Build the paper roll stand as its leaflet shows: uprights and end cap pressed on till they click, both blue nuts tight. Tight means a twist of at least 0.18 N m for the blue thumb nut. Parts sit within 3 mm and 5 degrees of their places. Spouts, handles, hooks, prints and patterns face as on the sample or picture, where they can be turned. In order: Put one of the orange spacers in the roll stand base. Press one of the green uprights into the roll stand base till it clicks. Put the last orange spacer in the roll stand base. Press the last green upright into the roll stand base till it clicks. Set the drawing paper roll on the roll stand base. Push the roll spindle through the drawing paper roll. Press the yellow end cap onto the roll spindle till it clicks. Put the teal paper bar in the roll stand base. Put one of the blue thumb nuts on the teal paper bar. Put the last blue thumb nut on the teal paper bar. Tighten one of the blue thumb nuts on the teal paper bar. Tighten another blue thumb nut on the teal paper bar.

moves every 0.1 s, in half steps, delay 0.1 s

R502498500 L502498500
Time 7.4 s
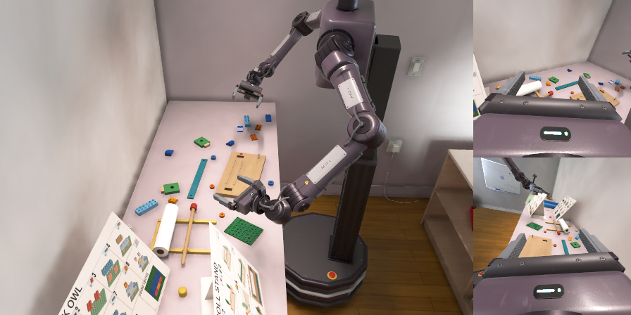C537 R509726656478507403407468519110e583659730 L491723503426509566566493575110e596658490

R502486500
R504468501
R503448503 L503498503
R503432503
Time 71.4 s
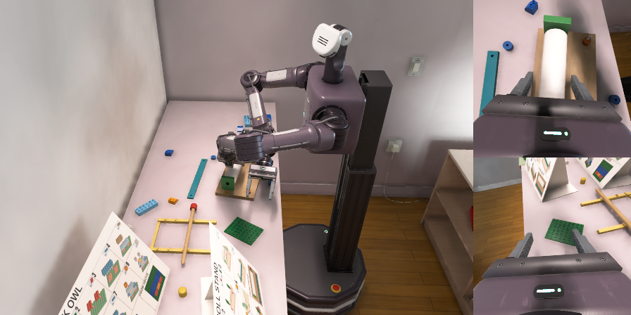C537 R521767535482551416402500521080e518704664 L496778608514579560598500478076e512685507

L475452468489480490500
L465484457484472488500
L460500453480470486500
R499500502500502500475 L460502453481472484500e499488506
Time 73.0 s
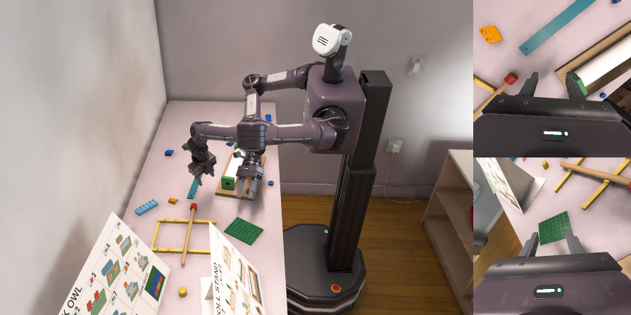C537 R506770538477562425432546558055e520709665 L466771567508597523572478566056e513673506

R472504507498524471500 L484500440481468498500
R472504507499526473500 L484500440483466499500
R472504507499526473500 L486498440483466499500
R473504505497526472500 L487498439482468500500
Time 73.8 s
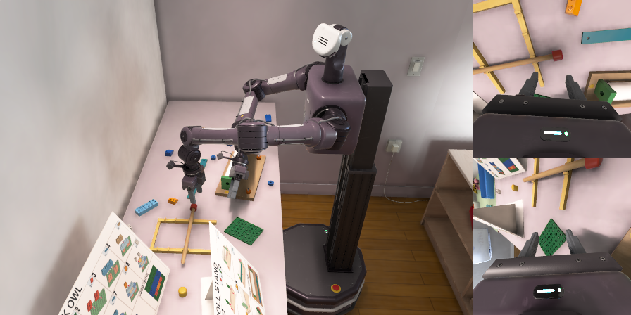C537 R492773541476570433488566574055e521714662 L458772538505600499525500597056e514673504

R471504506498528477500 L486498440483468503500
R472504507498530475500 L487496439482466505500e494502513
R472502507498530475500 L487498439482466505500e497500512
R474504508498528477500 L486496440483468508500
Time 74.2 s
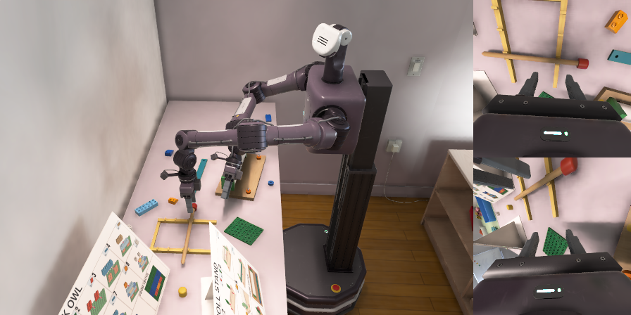C537 R485774542475574438518567572055e521715659 L454772524504599487500513599056e514672505

R473506510498530477500 L487496439484468510500
R472504509498530477500 L489498439484468510500
R472502507498530477500 L487498439484468510500
R472504509498532477500 L486496440483468512500
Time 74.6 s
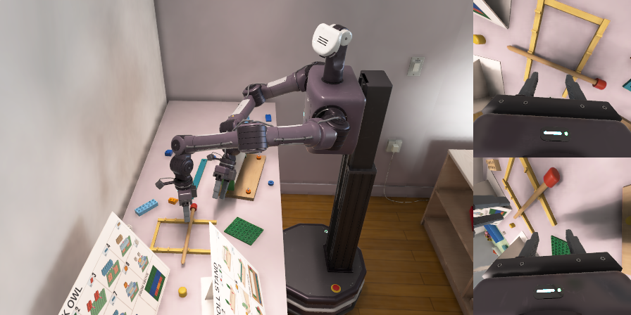C537 R480775543475577441542563565055e521717656 L451772512502597478478522595056e514673504

R472504509499532479500 L488496441483468512500
R472504507498532481500 L488498441483468512500
R472504507498532481500 L489498439485468513500
R472502509498534481500 L490496440485468513500
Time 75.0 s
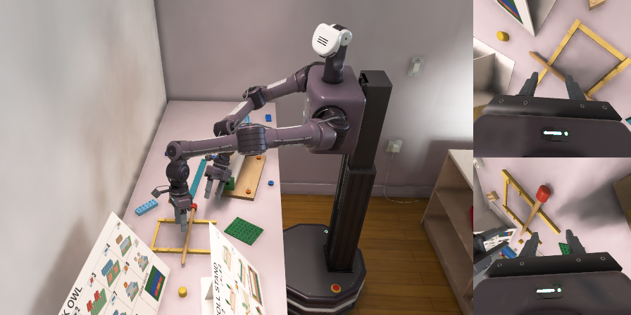C537 R472777545474581447569554548055e521719651 L447771497500594465450530581056e513677504

R472502509498534481500 L492498441485468513500
R475504506497530483500 L496500447485472513500
R486502507498518490500 L500500467489484508500
R498498504499506497500
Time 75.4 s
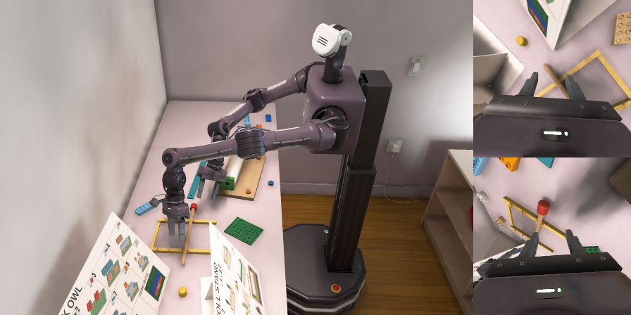C537 R467778546473583451583546532055e521719647 L445772486500590457433532567056e513680505

hold
R503498504500500500500
hold
hold
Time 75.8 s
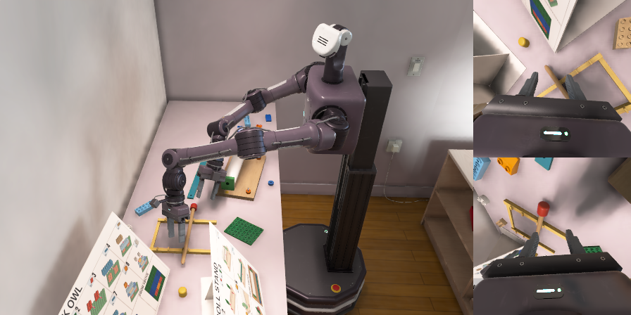C537 R467778546473583451583545531055e521719647 L445772486500590456433533567056e512680505

hold
L505496503
hold
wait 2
R489500504499514493500 L505502476494486508500
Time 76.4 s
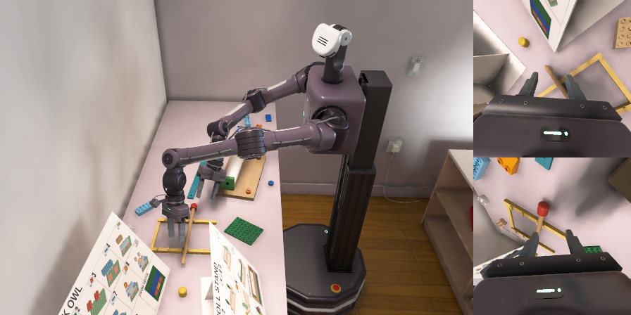C537 R467778546473583451583546531055e521719647 L445771486500590456433533567056e513680505

R477502507499528484500 L506506450488474516500
R472504507498534481500 L511510439486470520500
R472504507498534481500 L515510441486472520500
R472510507498532481500 L516510446486472520500
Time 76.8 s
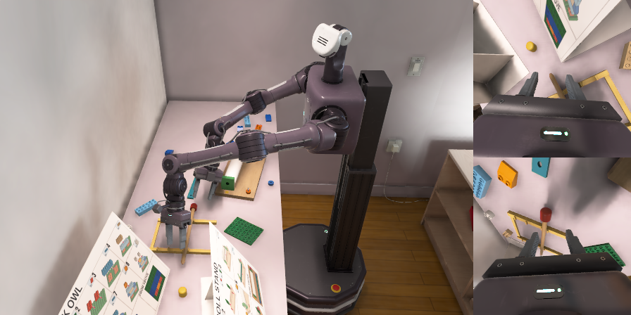C537 R462778547473585455591537516055e520719642 L446773477499587450420529553056e514681502

R473518505497528483500 L519510445485472522500
R477538502498518490500 L521514446485474522500e511526476
R481554498499508497500 L522514444485474522500
R488550497e506504474 L520512443485474524500e509534485
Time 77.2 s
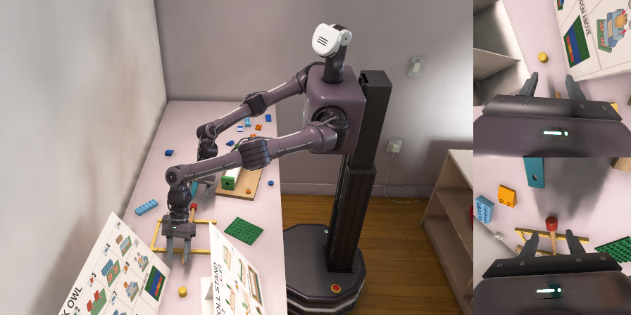C537 R455785547475588459597526496055e521719633 L450777463497580440406518530056e517686495

R491534500e504498473 L519512445485474524500
R495514502 L523516447485474522500
R504504502 L519520449486476520500
L514538460492486512500e500550509
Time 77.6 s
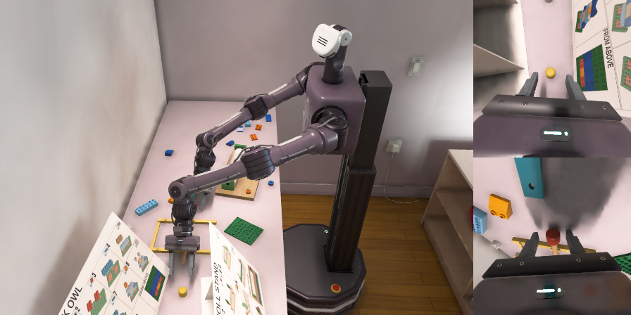C537 R453792546475588459596526496055e522719630 L453780452496573431401505511056e518690492

L506550474497494505500e498560519
L506546487
L503532499
L504514502
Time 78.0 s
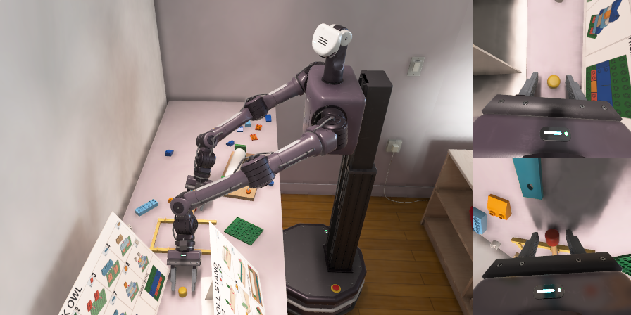C537 R453792546474588459596526496055e522719630 L454790445498570429400500503056e518700494

hold
hold
L504496502
hold
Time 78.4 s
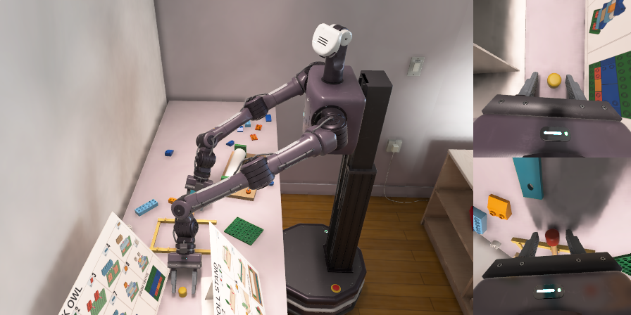C537 R453792546474588459596526496055e522719631 L454792445497570429400500504056e518701495

hold
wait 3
R503496504 L505494503
hold
hold
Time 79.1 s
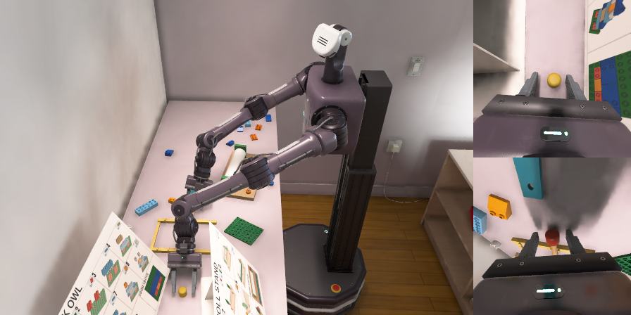C537 R453792547474588459596526496055e522719631 L455792445497570429400500504056e518701495

hold
R504498502 L499498502
L497498501
L499496502
hold
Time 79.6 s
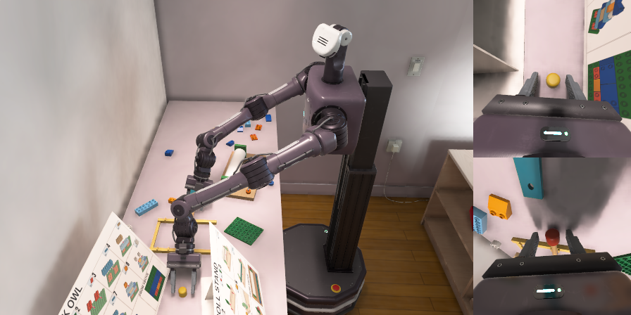C537 R453792547474588459596526496055e522719631 L454792445498570429400500504056e518702496

hold
hold
R504498502500500500460 L504496502497500501460
R504498502500500500460 L504496502497500501460
R503496504500500500460 L505498503500500500460
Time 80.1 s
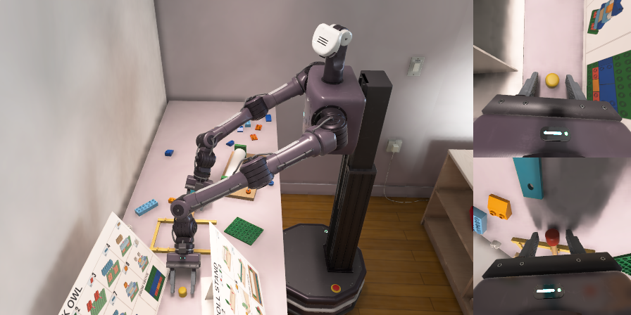C537 R453792547474588459596526496055e522719630 L453792445497570428400500504056e518702497

R503496504500502500460 L505496503
R503498504500502500463 L505496503500500500460
R504498502 L504496502500500500460
hold
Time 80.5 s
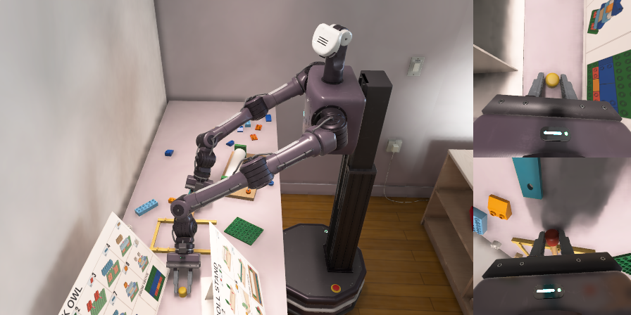C537 R453792547474588459596526495026e522719630 L454792445497570428400500504028e518702497

hold
L507488503
L510472502
R503484504 L511456501
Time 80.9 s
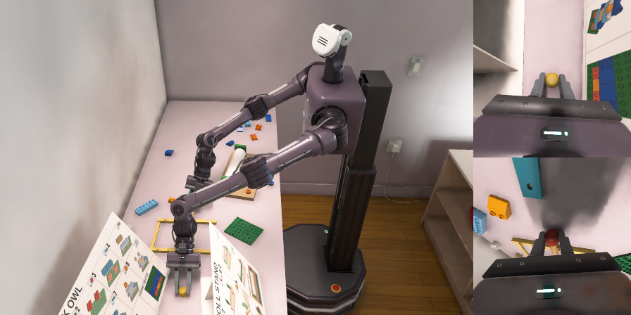C537 R453792546474588459596526495026e522719630 L454791445497570428400500504027e518700495

R503464504 L508444502
R507444514 L505446503
R510432536498500499500 L505460503
R514444564499500497500 L504476502
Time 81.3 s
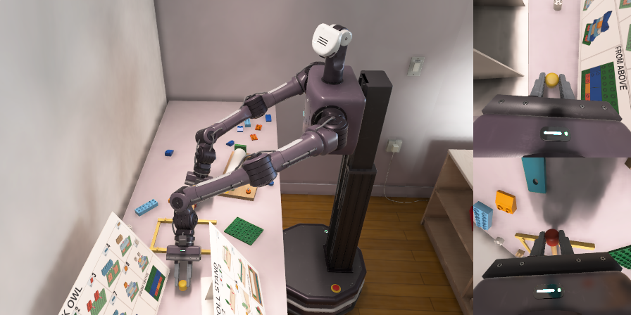C537 R454785547474588460596526495026e520718633 L455782445497570428400500504027e520694490

R519472591497502496500 L503486504
R523494608498502495500 L504492502
R524500613500502496500 L504494502
R524498609500502496500
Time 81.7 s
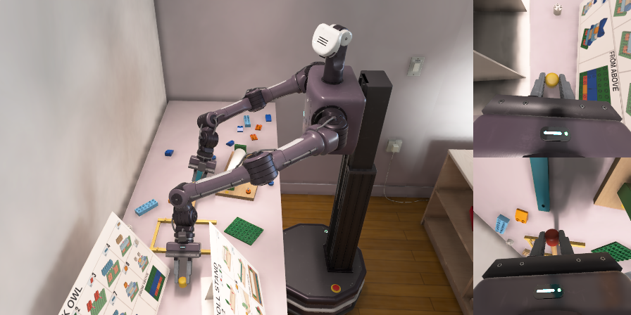C537 R457778569476588459597524493026e523721657 L455778445498570428400500504027e520692489

R524500609498502495500
R524500610498502495500
R524500610500502496500
R524500609500502496500
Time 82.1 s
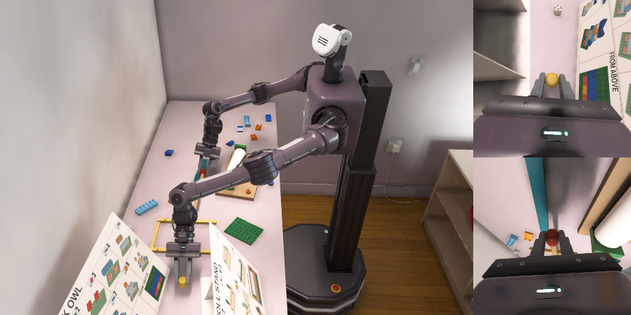C537 R462778589477588459597521492026e529722672 L455778445498570428400500504027e520692489

R523498608499502497500e540488570
R523500608499502497500e542484566
R524500609498502495500
R526500609498504495500
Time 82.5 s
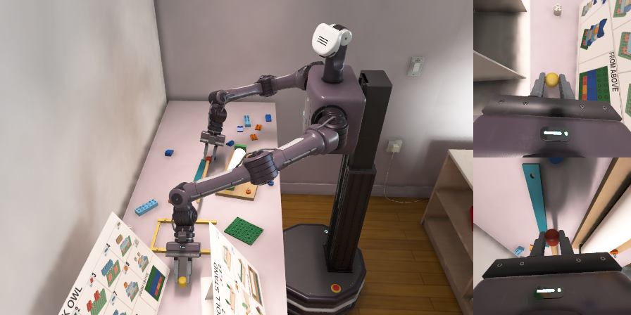C537 R466778613479589459598519490026e539720688 L455778445497570428400500504027e520692489

R526498609
R531498607500502496500
R532498606500502496500
R535500605500502496500
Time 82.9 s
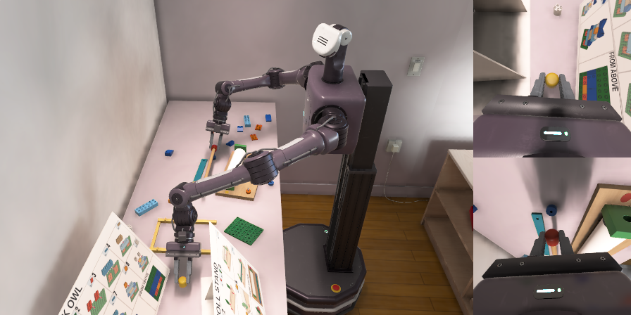C537 R472778637481589459598515488026e551716701 L455778445497570428400500504027e520692489

R538500604500502496500
R539498605499504497500
R542500604499504497500
R543500602500502496500
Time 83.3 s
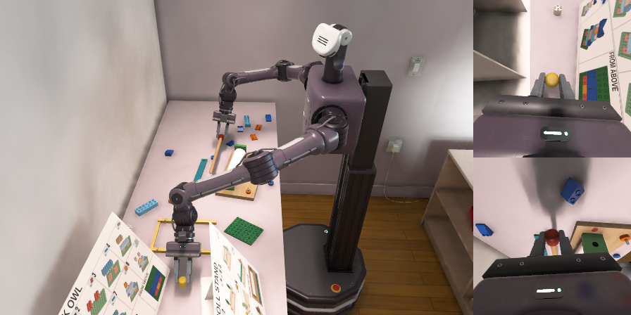C537 R480778660483590459598512486026e563710710 L455778445498570428400500504027e520692489

R543500602500502496500
R543498602500502496500
R543498602500502496500
R545500603500504496500
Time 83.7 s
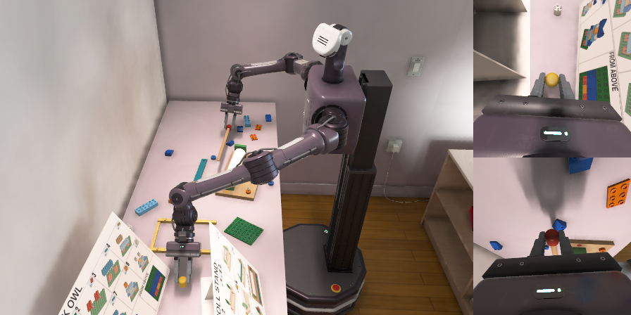C537 R490778686485590459598509484026e574701715 L455778445497570428400500504027e520692489

R546500601
R543498602499502497500
R543498602500502496500
R549502594500504496500
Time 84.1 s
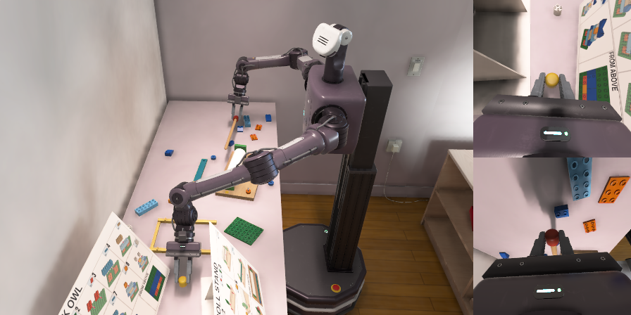C537 R498778706486590458598506482026e577698716 L455778445497570428400500504027e520692489

R564508581501504494500
R572514545501504494500
R575518491503504495500
R565518455502502496500
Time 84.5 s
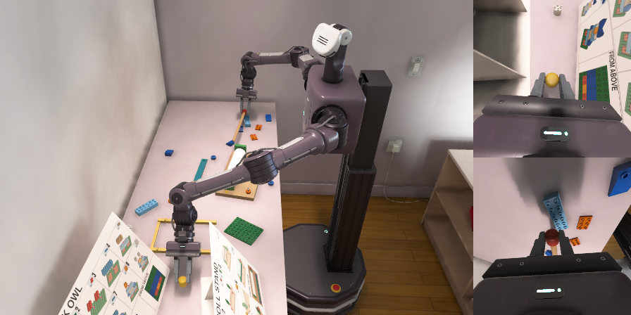C537 R512781723489591459598502479026e585691718 L455778445498570428400500504027e520692489

R543512451499502497500
R522506466
R510502483
R505500494
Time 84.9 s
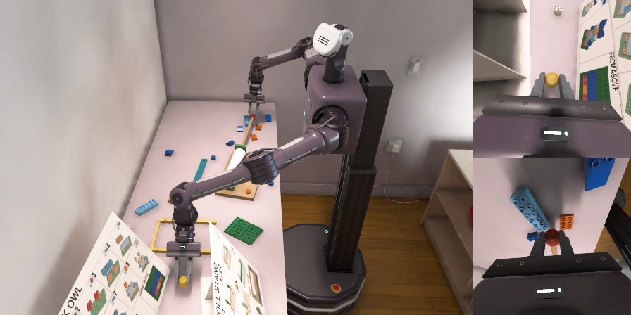C537 R521784714491591459597500477026e590684718 L455778445497570428400500504027e520692490

hold
hold
hold
hold
hold
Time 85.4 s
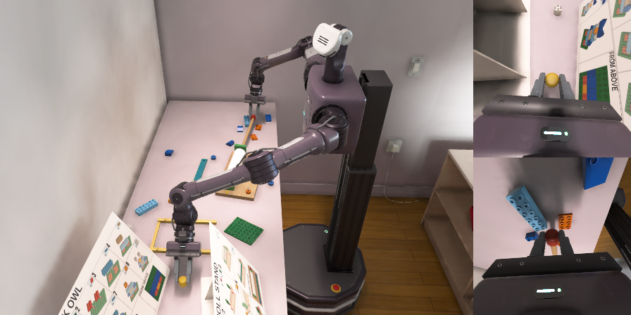C537 R521784714491591459597500478026e590684718 L455778445497570428400500504027e520692490

hold
R502498496
R501498494 L502500496
L502502496
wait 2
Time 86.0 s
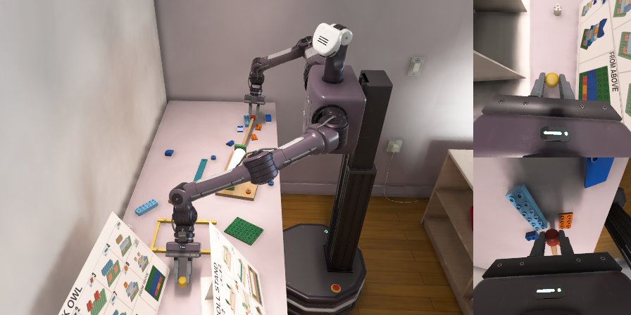C537 R521784713491591459597500478026e590684718 L455779445498570428400500504027e520692490

hold
R501500494
R499500488497500501500
R498498481
R497498474
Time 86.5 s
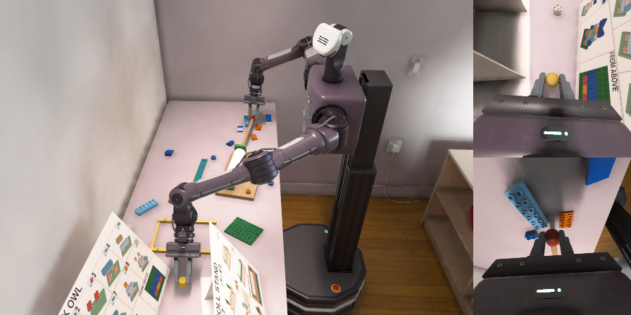C537 R520784712490590458597500478026e590684718 L455778445497570428400500504027e520692490

R497498470
R495498469
R496498467
R496498467
